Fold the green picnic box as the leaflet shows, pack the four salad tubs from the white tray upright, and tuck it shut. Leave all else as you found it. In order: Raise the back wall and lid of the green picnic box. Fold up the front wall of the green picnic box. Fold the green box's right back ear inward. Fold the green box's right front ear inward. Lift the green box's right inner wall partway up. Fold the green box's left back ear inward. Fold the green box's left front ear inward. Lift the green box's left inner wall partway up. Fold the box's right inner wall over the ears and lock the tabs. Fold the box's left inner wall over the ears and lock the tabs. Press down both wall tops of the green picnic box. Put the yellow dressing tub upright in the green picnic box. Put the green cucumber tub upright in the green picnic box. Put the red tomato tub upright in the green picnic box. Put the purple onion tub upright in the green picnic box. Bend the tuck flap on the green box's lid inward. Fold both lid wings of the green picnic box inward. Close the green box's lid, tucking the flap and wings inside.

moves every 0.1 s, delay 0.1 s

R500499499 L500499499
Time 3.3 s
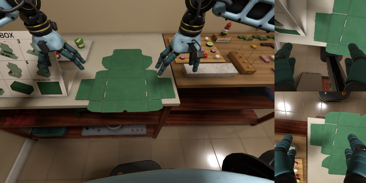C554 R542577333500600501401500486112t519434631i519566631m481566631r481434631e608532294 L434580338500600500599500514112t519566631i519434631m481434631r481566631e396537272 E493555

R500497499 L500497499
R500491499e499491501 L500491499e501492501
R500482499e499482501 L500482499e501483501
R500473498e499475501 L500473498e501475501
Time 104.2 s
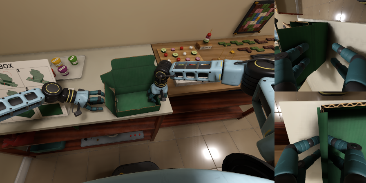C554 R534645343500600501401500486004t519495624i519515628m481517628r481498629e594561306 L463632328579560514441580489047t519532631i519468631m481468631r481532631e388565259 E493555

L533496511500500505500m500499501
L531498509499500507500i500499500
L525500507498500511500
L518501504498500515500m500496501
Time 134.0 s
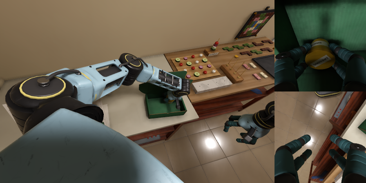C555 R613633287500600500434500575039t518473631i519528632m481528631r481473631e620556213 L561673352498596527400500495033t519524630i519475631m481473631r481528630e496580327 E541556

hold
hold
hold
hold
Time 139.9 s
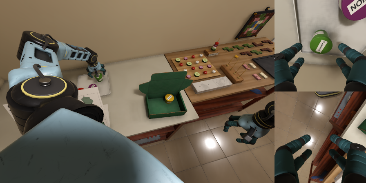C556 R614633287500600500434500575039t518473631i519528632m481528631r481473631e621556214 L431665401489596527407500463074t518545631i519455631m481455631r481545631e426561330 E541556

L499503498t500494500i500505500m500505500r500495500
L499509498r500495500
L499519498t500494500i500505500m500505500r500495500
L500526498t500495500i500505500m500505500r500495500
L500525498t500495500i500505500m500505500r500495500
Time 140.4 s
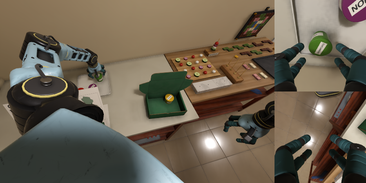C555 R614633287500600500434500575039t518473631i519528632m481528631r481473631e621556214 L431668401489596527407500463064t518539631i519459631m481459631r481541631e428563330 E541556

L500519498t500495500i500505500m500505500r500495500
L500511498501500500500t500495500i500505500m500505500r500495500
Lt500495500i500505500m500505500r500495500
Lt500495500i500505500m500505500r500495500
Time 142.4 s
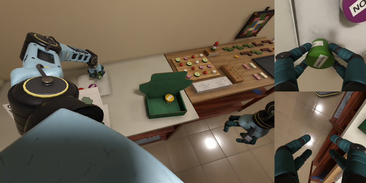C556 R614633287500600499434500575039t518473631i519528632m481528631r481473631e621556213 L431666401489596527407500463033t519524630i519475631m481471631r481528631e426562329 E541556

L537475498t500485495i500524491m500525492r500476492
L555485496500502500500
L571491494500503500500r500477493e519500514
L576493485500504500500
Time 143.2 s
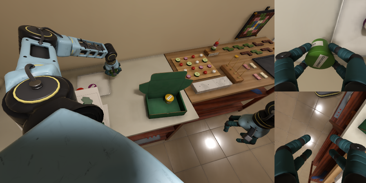C556 R613633287500600499434500575039t518473631i519528632m481528631r481473631e620556213 L465654393490595528405499469033t519524630i519475631m481472631r481527631e427558331 E541556

L529497412499505499500
L526498409499505499500
L525499408499505500500
L525499410499505500500
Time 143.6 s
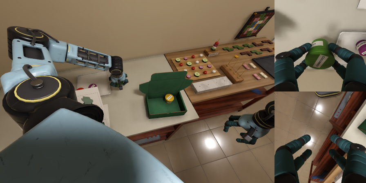C555 R614633287500600500434500575039t518473631i519528632m481528631r481473631e621556214 L477653367492595529403500474033t519524630i519475631m481472631r481527631e422557328 E541556

L526498413499504500500e514509509
L529498426499505500500e526511516
L535498444499506500500
L543499468499507500500
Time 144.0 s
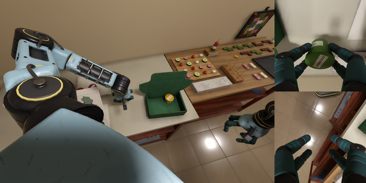C555 R614633287500600500434500575039t518473631i519528632m481528631r481473631e620556214 L486652338494595530402500479033t519524630i519475631m481472631r481527631e425559330 E541556

L554499492499508500500
L564499512499508500500
L572499526499508500500
L574501531500507500500e563504514
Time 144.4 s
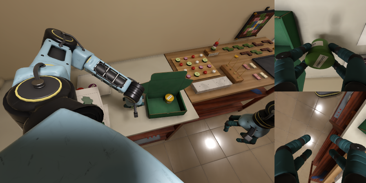C555 R614633287500600500434500575039t518473631i519528632m481528631r481473631e620556214 L503652333496595529401500488033t519524630i519475631m481472631r481527631e441563337 E541556

L573503530500505499500
L567506526
L558510522
L543519517
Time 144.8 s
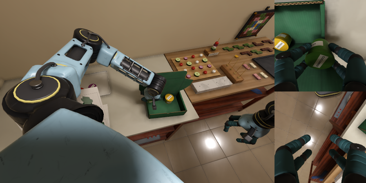C556 R613633287500600500434500575039t518473631i519528632m481528631r481473631e620556213 L527654343497596529400499494033t519524630i519475631m481472631r481527631e462566341 E541556

L527531512
L513540508
L504545505
L499541503501501499500
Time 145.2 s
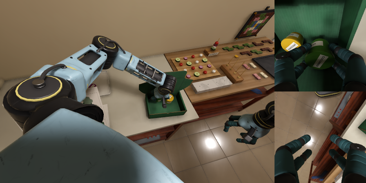C555 R613633287500600500434500575039t518473631i519528632m481528631r481473631e620556213 L539663348497596529400499494033t519524630i519475631m481472631r481527631e474572339 E541556

L497532502e510515492
L497520501e507508495
L497510500
hold
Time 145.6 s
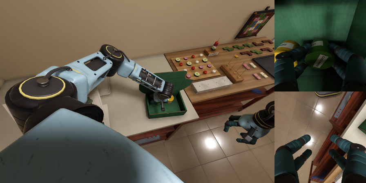C556 R613633287500600500434500575039t518473631i519528632m481528631r481473631e620556213 L540674349498596529400500495033t519524630i519475631m481472631r481527631e478577336 E541556

hold
hold
Lt499486496i501524491m501525491r501477493
hold
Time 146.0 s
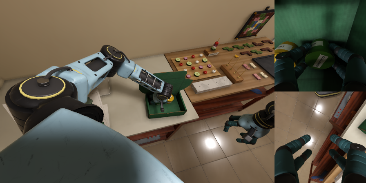C555 R613633287500600500434500575039t518473631i519528632m481528631r481473631e620556214 L540676349499596529400500495033t519524630i519475631m481472631r481527631e478578335 E541556

hold
L499499500
L498500500
hold
hold
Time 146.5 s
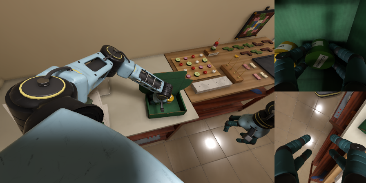C555 R613633287500600500434500575039t518473631i519528632m481528631r481473631e620556214 L539676350499596529400500495033t519524630i519475631m481472631r481527631e478578336 E541556

hold
L499499500t500493498i500513496m500513497r500488497
L499498500t500501500i500499500m500500501r500501500
L499496500t500502500i500498500m500498500r500502500
L499493499t500504500i500496500m500496500r500504500
L499485499t500511500i500489500m500490499r500510500
L499475499t500518500i500483500m500485500r500515500
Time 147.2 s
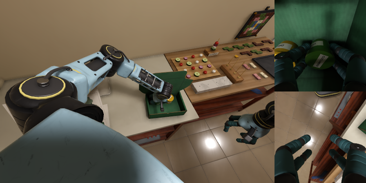C556 R613633287500600500434500575039t518473631i519528632m481528631r481473631e620556213 L539675350499596529400500495038t519527630i519472631m481469631r481530631e478577336 E541556

L495466497t500513500i500488500m500489500r500512500
L489461494t500506500m500496500r500504500
L476464487m500501500
L462470480e464482508
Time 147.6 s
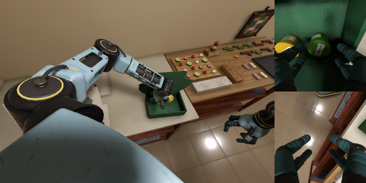C555 R613633287500600500434500575039t518473631i519528632m481528631r481473631e620556214 L538665349499596530400500495067t519542631i519459631m481457631r481543631e473572339 E541556

L445478471498498500500e452483505
L432483465497496500500e442483501
L423488463494494500500
L420492464493492500500
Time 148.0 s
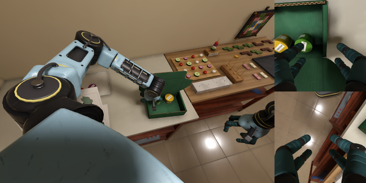C556 R613633287499600500434500575039t518473631i519528632m481528631r481473631e620556213 L522656341499596529400501494067t519542631i519458631m481458631r481542631e457566340 E541556

L424495474492492500500
L430497487493492500500
L440498509495492501500
L449500530496492501500
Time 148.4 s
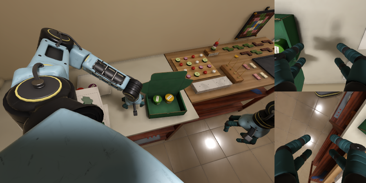C555 R614633287500600500434500575039t518473631i519528632m481528631r481473631e620556214 L498654332498598521401501485067t519542631i519458631m481458631r481542631e434562335 E541556

L459501553497493501500
L466501571499494500500
L470501582500494500500
L470500585501494500500
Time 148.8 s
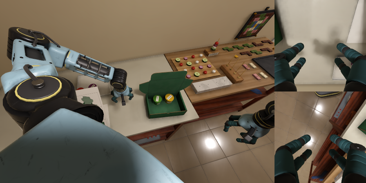C555 R614633287500600500434500575039t518473631i519528632m481528631r481473631e621556214 L482654347496599517403500477067t519542631i519458631m481458631r481542631e422557328 E541556

L467500581501494500500
L460500572501495500500
L450501555501495500500
L441502536501495500500
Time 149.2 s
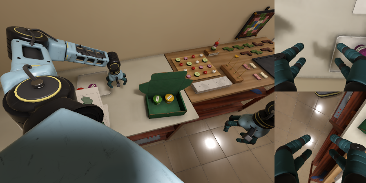C556 R614633287500600500434500575039t518473631i519528632m481528631r481473631e620556213 L471655374495599516404500471067t519542631i519458631m481458631r481542631e422557328 E541556

L430504512501496501500
L423505493501497501500
L419505479501498501500
Re499501502 L418505472501498500500e468489465
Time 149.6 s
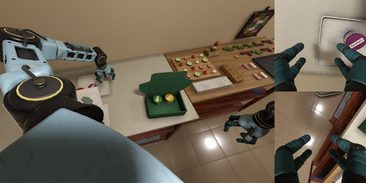C556 R613633287500600500434500575039t518473631i519528632m481528631r481473631e620556213 L449657382495599516406500466067t519542631i519458631m481458631r481542631e417555323 E541556

L419505469501498500500e472489465
L422506470500497500500e477491469
L430510474e485495480
L441514481e493499490
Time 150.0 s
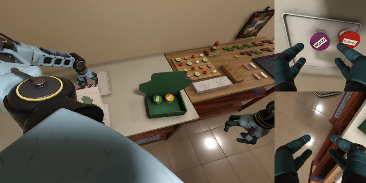C555 R614633287500600500434500575039t518473631i519528632m481528631r481473631e621556214 L422658373494598516407501464067t519542631i519458631m481458631r481542631e407550312 E541556

L458514488e498502499
L472511494e501503503
Re500501499 L485506497e501503502
hold
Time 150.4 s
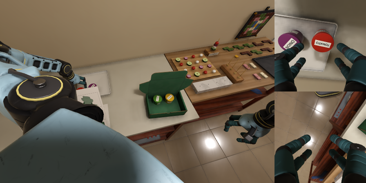C555 R614633287500600500434500575039t518473631i519528632m481528631r481473631e621556214 L405663368494599516407501463067t519542631i519458631m481458631r481542631e406550309 E541556

L499500498
hold
hold
hold
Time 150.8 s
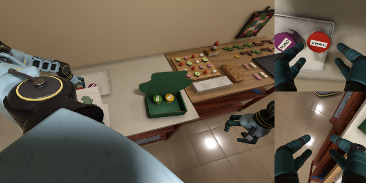C555 R614632287500600500434500575039t518473631i519528632m481528631r481473631e621556214 L404663368494599516407500463067t519542631i519458631m481458631r481542631e406550309 E541556

hold
hold
L501499498
hold
L501499498
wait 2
L502502496500497500500t499494500i500505500m500505500r500495500
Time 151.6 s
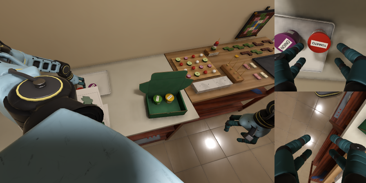C555 R614632287500600500434500575039t518473631i519528632m481528631r481473631e621556214 L404663368494599516407500463067t519542631i519458631m481458631r481542631e406550309 E541556

L504505494500494500500
L505510493500493500500t500494500i500505500m500505500r500495500
L505516494501493500500t500495500i500505500m500505500r500495500e510503515
L503522496t500495500i500505500m500505500r500495500e515507522
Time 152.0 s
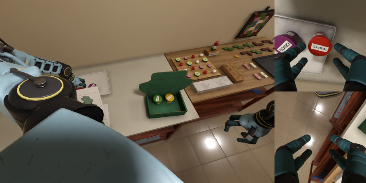C555 R614632287500600500434500575039t518473631i519528632m481528631r481473631e621556214 L405666366493599515410500457057t519536631i519463631m481463631r481537631e407551310 E541556

L502526497t500495500i500505500m500505500r500495500
L501521498t500495500i500505500m500505500r500495500
L500512498t500495500i500505500m500505500r500495500
Lt500495500i500505500m500505500r500501500
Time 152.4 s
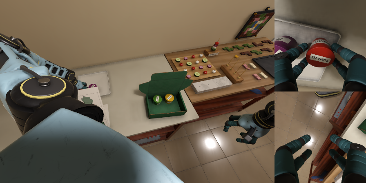C556 R614633287500600500434500575039t518473631i519528632m481528631r481473631e621556214 L406675365492598516411500455045t518530631i519468631m481468631r481532631e412554317 E541556

L500500498t500496500i500505500m500505500r500502500
Lt500501500i500505500m500500499
Lt500501500i500502500m500499500
Lt500494499i500509498m500510498r500490499
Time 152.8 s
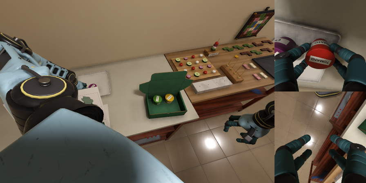C555 R614633287500600500434500575039t518473631i519528632m481528631r481473631e621556214 L406675366492598516411500455039t519528631i519472631m481470631r481532631e412555318 E541556

Lt500486497i500517495m500520495r500480496
L500496499t500481495i500524492m500526492r500474493
L500489499m500524492r500477493
L500478499t500484495
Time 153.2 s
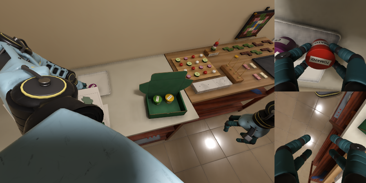C556 R614633287500600499434500575039t518473631i519528632m481528631r481473631e621556214 L406675365492598516411500455034t519525631i519475631m481473631r481527631e412555318 E541556

L500464498m500524492
L503455499500500500500
L507454501
L518462506
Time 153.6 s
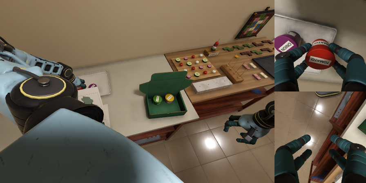C555 R614633287500600499434500575039t518473631i519528632m481528631r481473631e621556214 L406664366492598516411500455034t519525630i519475631m481473631r481527631e407550311 E541556

L532475512500501500500
L550487518500502500500
L566493525
L578495528500503500500
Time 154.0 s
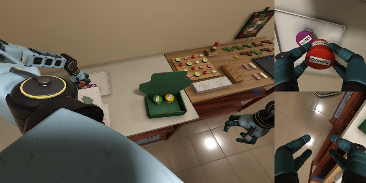C555 R614633287500600500434500575039t518473631i519528632m481528631r481473631e621556214 L418656371492598516410500456034t519525630i519475631m481473631r481527631e406547309 E541556

L584496531
L586496527500503500500
L586495521500503499500
L581495506501504499500
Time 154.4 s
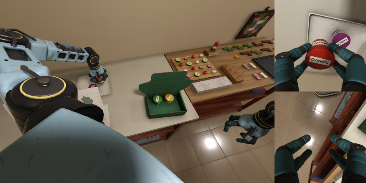C556 R614633287500600500434500575039t518473631i519528632m481528631r481473631e621556214 L445655381492599515409499458034t519525630i519475631m481473631r481527631e414553320 E541556

L572495488501505499500
L561496466501506500500
L550496444501507500500
L540497427500507500500
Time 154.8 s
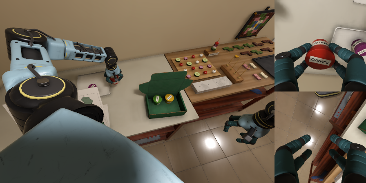C556 R613633287500600499434500575039t518473631i519528632m481528631r481473631e620556213 L469654376493598516407500464034t519525630i519475631m481473631r481527631e422557327 E541556

L532497416500508499500
L529498413499508499500
L530498412499508499500
L535498421499507500500
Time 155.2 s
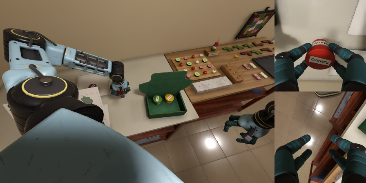C555 R614633287500600500434500575039t518473631i519528632m481528631r481473631e620556214 L481653350495598518404500472034t519525630i519475631m481473631r481527631e421557326 E541556

L544498435499507500500e533519520
L556498456499508500500
L568498477499508500500
L578498494500508500500
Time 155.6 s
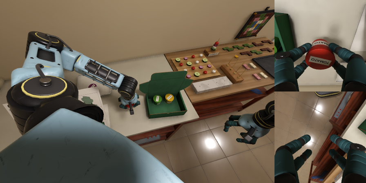C555 R614633287500600500434500575039t518473631i519528632m481528631r481473631e621556214 L497652330497598518402500481034t519524630i519475631m481473631r481527631e429563332 E541556

L586498505500508500500
L589498511500508499500
L588498513500508499500e578511505
L585500513500506499500
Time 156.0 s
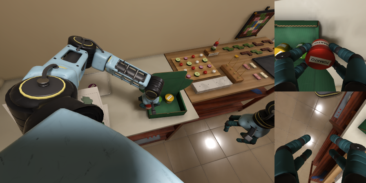C556 R613633287500600500434500575039t518473631i519528632m481528631r481473631e620556214 L525652332497598518401499490034t519524630i519475631m481473631r481527631e454570339 E541556

L580503512500504499500
L571507510
L560511508
L544520505
